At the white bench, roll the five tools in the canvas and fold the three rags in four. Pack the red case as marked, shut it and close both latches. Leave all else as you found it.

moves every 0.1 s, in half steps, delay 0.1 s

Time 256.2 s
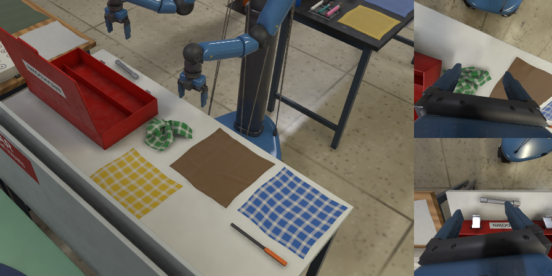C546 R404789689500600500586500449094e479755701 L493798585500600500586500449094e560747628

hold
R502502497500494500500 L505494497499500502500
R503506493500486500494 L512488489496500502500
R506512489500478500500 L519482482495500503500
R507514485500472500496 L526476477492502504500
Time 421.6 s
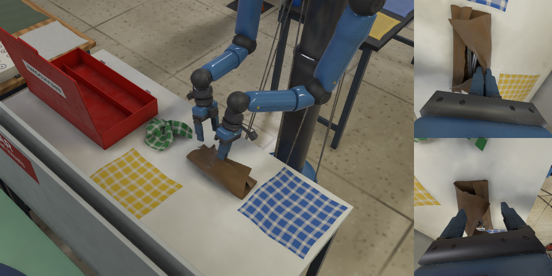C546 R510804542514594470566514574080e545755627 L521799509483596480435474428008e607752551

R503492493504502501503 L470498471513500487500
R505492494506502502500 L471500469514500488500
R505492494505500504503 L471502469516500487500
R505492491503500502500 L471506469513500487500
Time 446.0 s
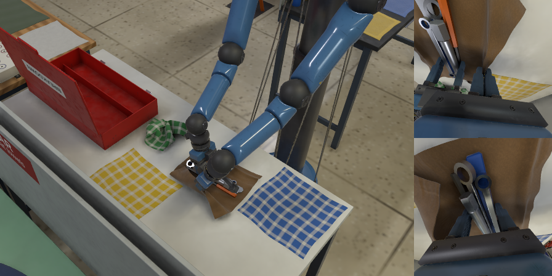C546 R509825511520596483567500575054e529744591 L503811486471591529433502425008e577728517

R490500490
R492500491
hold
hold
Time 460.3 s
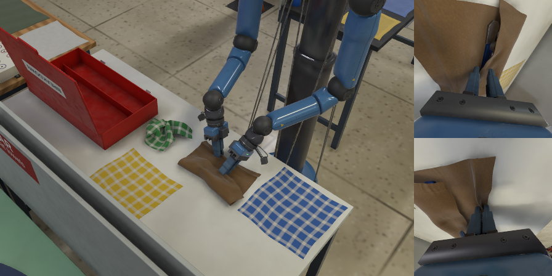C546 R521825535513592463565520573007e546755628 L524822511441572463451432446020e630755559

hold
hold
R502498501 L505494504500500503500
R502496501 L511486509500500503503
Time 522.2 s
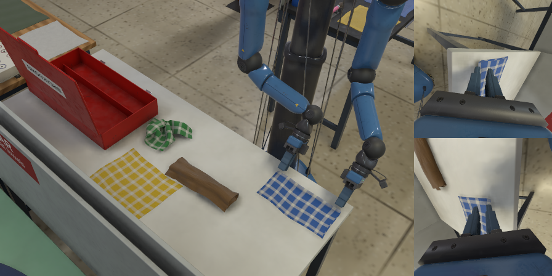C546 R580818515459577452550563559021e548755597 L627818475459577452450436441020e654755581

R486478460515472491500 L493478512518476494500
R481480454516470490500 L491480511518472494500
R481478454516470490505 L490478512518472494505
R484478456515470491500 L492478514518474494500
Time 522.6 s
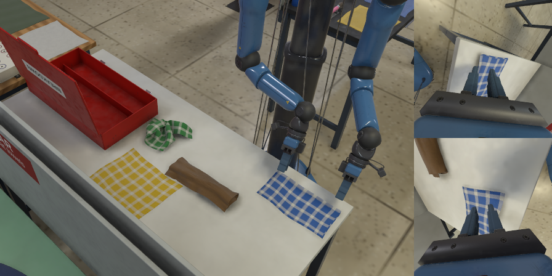C546 R578813507474585454541553574023e547755599 L626813479470584455460446426024e655755584

R482478458515470491500 L492478514517474495500
R482478458516470490500 L493478515517472495500
R482478458515470491503 L492480514518472494503
R488484460515470494500 L486486512518472497500
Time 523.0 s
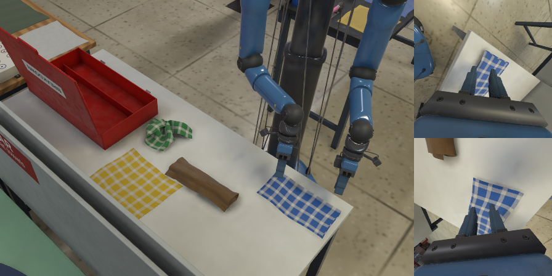C546 R574808498491591461526540588028e549755595 L624808482483591462475458413029e655755581

R496492463514468496500 L480492512516470500500
R503498464512468497500 L476500511515470504500
R506502467514468498500 L474504510513470506500
R508504468514468501500 L473504512515470504500
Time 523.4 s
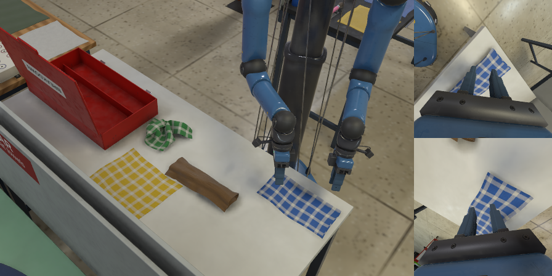C546 R572806489503595470505530595031e551754584 L620806484491595470495470405032e654755576

R508504468513468500500 L473502512515470504500
R508504468514468498500 L474504510512468504500
R508504468513468500500 L473504509512468504500
R508502468513468500500 L471504510513470506500
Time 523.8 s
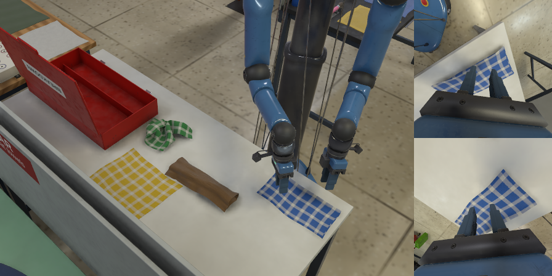C546 R574807482510598483481519596031e553751570 L614807487494597478519480404032e652755572

R507504469514468501500 L471504510513470506500
R508506473513468500500 L474506510512468504500
R510510478510468500500 L475510508511468506500
R515516484507466503500 L474518507508466506500
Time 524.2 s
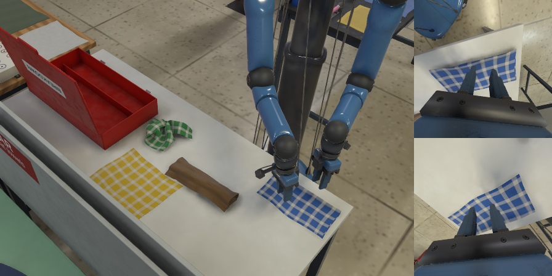C546 R576808475512599496457509590031e555745556 L608808489495599486543490410032e649755567

R519520489506466505500 L475522506506466505500
R517520491505468504500 L479520504506468505500
R516518492505472504500 L480518502505472504500
R513516493503478505500 L482516503505478504500
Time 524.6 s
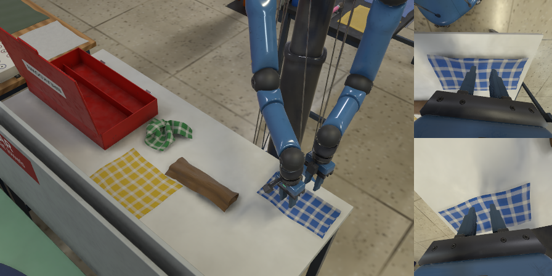C546 R579813472510599504435503576031e558739546 L603813490494599490565497424032e647754564

R509512495503482502500 L488512503503482502500
L493506502502490501500
R500500500500498500500
R500498500
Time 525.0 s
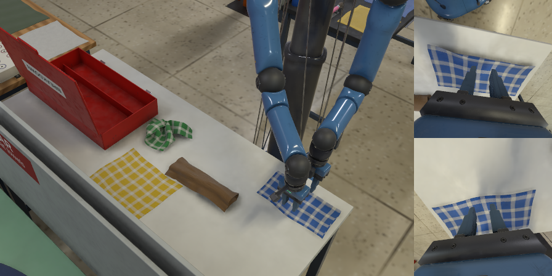C546 R582816471507599508426500567031e561735541 L600816491494599492575500433032e646754563

hold
R502500501
R502508501 L501508498
R503516500499500502503 L501516498500500500503
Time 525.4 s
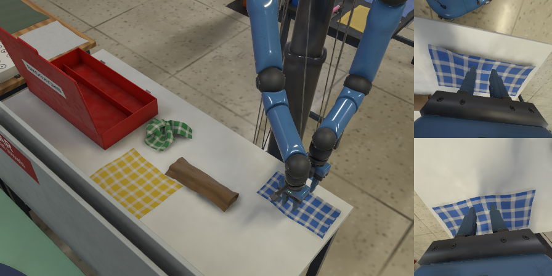C546 R582815471507599508426500567031e561735541 L599815491493599492574500433032e646754563

R504522501 L500522500
R505526504 L502526501
R505528504 L502530501501500498500
R504528501497500500500 L502528501503500500504
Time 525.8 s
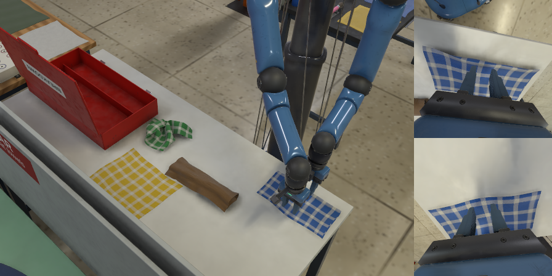C546 R582820471506600507426500567034e562733539 L600820491493599492574500433032e646754563

R503522500 L500522500
R502516501 L500516500
R502508501 L500508500
hold
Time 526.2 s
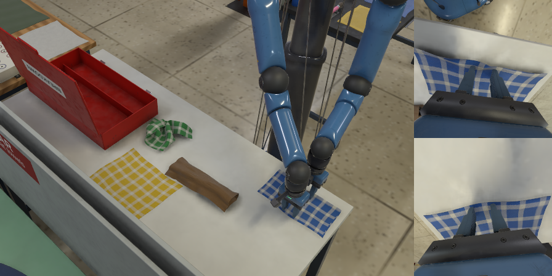C546 R583826471506600506426500567034e563731537 L600826491494600493574500433036e645754561

hold
hold
hold
R500502500 L500502500
R500504500 L500504500
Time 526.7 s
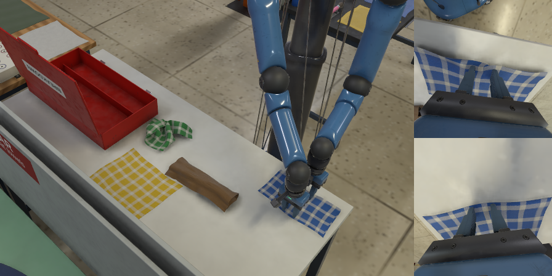C546 R583826471506600506426500567034e563731537 L600826491494600493574500433036e645754561

R500506500 L500504500
R500508503500498500494 L500504500500500500493
R500506503 L500506500
hold
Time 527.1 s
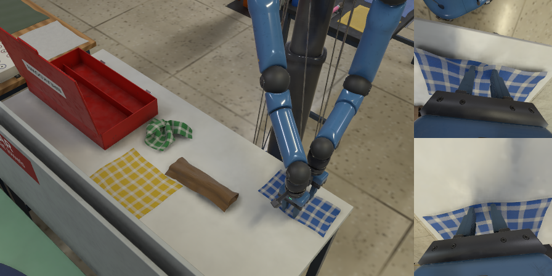C546 R583826471506600506425501566034e563729536 L600826491494600493574500433036e645754561

L500506500500500500490
R499506502501502498495 L501506498500500500495
L501506498500500500504
R499506502500500500500
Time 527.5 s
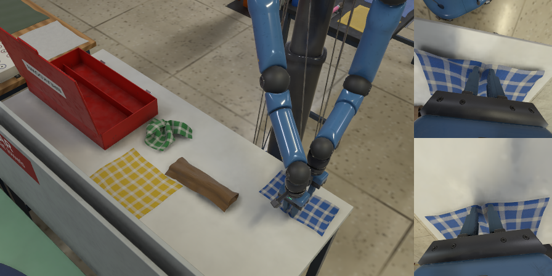C546 R583826471506600506426501567024e563730536 L600826491494600493574500433021e645754561

hold
L500508500
hold
R499506502502500501495 L500506500500500500493
hold
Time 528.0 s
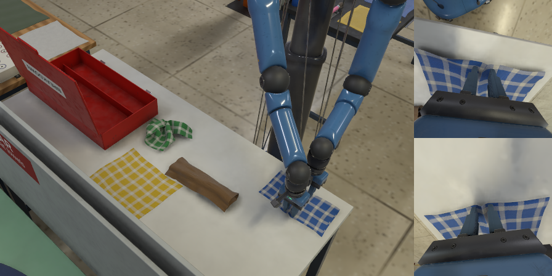C546 R583826471506600506425501567024e563730536 L600826491494600493574500433025e645754561

R499506502501500498500
L500506500500500500504
hold
hold
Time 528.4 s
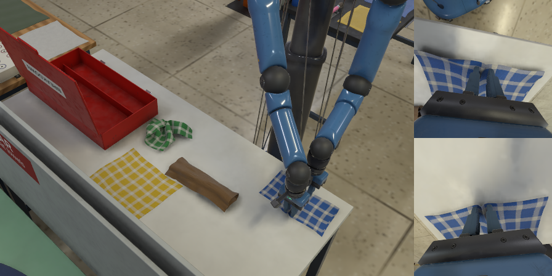C546 R583826471506600506425501567019e563730536 L600826491494600493574500433019e645754561

R499506502500500500494 L501508498502500501495
hold
L502506501500500500494
hold
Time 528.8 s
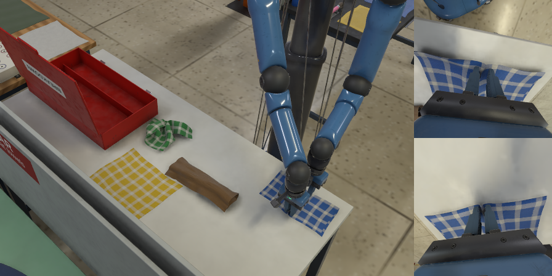C546 R583826471506600506425501567013e563730536 L600826490493600493574500433020e645754561

R500506503502500501496 L500508500500500500495
hold
R499504502501500498497 L500506500500500500496
R499506502
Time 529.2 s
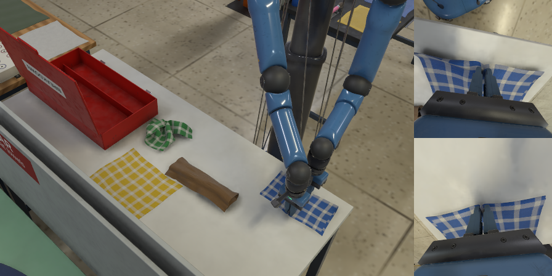C546 R583826471505600506425500567009e563730536 L600826490494600493574500433010e645754561

R499506502500500500504 L500508500500500500503
hold
R500500497 L500500497
hold
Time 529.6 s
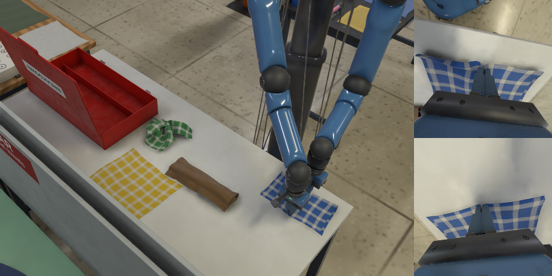C546 R584826471506600506425501567006e563730536 L600826490494600493574500433005e645754561

hold
hold
hold
R500494503501500498495 L500494503500500500495
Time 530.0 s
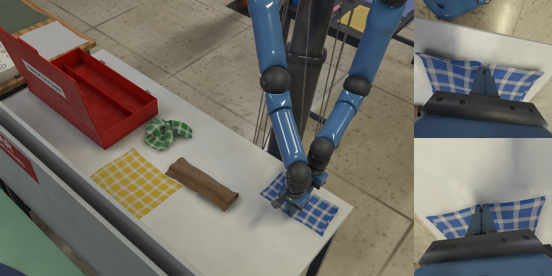C546 R583826471506600506425500567006e563730536 L600826490494600493574500433005e645754561

R499486502 L500486503
R499478502 L500478500499500502500
R500474503501500498500 L500474500
R500472503 L500472503499500502500
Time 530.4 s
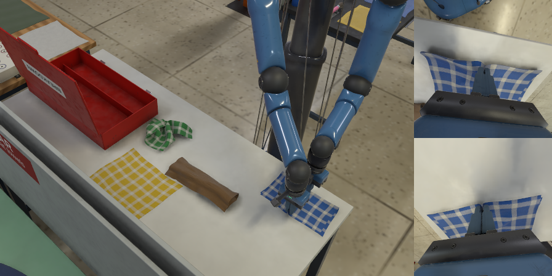C546 R583822471507600507425501567002e562733539 L600822490493599492574500433002e646754562

R499470502503500500500 L500472503
R499472502 L500472503
R499474502503500500500 L500472500499500502500
R500478503502500497500 L500478500
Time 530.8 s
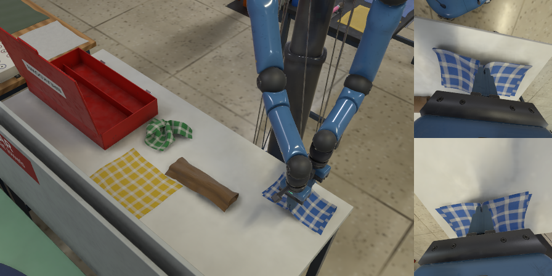C546 R583817471507599508425500567002e561734541 L600817491492599492574500433002e646754563

R502484501 L500484500
R500492500
hold
hold
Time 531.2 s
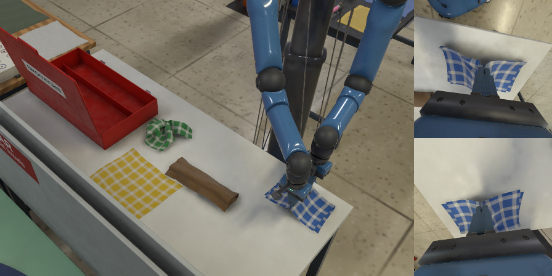C546 R583813472509599509425500567002e561735542 L600813491492599491574500433002e647754564

hold
hold
R500488500 L500486503498500499500
R500474500498500499500 L502474501497498498500
R499464502497500498500 L502464501497498498500
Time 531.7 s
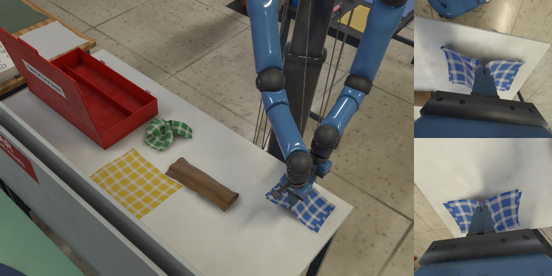C546 R583811471509599509425501567002e561736542 L600811491492599490574499433002e647754564

R499458502497500498500 L502458501497500495500
R497454500495502496500 L500454500497502495500
R496454502497504495500 L500454500495504493500
R493456505493508492500 L502456501493508492500
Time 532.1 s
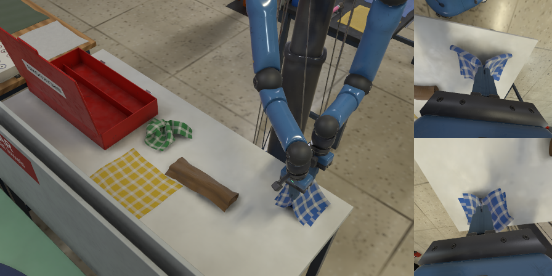C546 R583802472511599505426505567002e559739546 L600802491496599487574495433002e646754564

R491458511490514490500 L502458501490514490500
R490460512490516490500 L500462503490516490500
R491464511491516493500 L500464503489514491500
R493472509492512494500 L500470500491512493500
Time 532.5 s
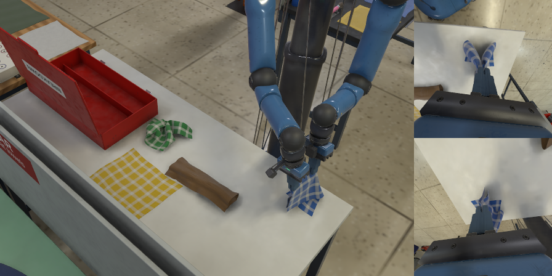C546 R581793474518598497434515574002e556743553 L600793491501598480566485427002e646754564

R495478506495510493500 L502478501495510493500
R498488503 L500488500
hold
hold
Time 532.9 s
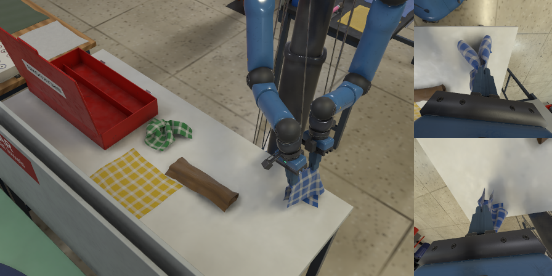C546 R580789475521597493439519577002e555746557 L600789491503597477561480424002e646754565

hold
hold
hold
hold
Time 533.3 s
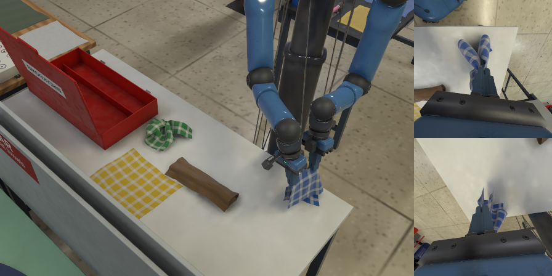C546 R580789475521597493439519577002e555746557 L600789491503597477561480424002e646754565

hold
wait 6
L502500501500500500518
hold
L500500500
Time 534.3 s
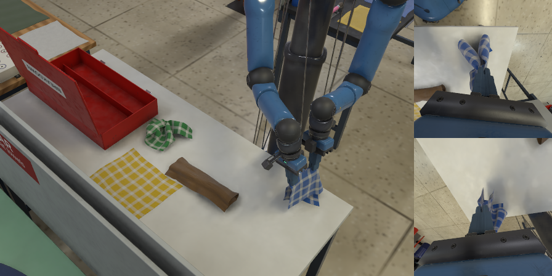C546 R580789475521597493439519577002e555745557 L600789491503597477561480424002e646754565

hold
hold
hold
hold
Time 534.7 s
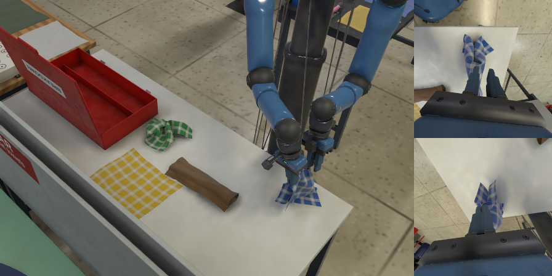C546 R580789475521597493439519577002e555745557 L600789491503597477561480424020e646754565

hold
hold
hold
hold
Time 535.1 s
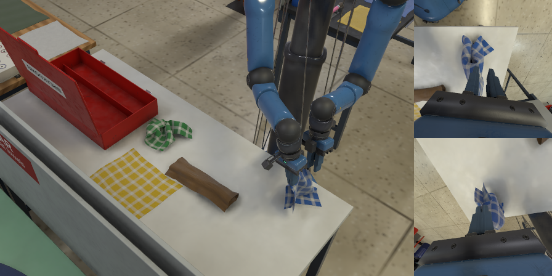C546 R580789475521597493439519577002e555745557 L600789491503597477561480424020e646754565

hold
hold
hold
R490502487496506502500 L506494499500510500503
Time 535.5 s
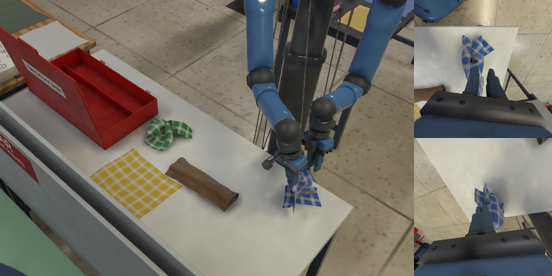C546 R580789475521597493439519577002e555745557 L600789491503597477561480424020e646754565

R478506473492514504500 L514488498502518501507
R472508462489520504500 L520482498504524501500
R467510455487522507500 L521478496506530499508
R463512453487524507500 L522482495506532499500
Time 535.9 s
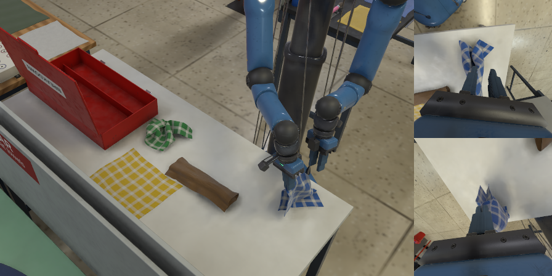C546 R576790470518597486446522581002e554745556 L603786491500598478552482416027e647754565

R465514454488524506500 L522486492506534499500
R468518459489522504500 L518498484506534499500
R473522463489522501500 L516510477504532498500
R475524464487522500500 L516514474502532497500
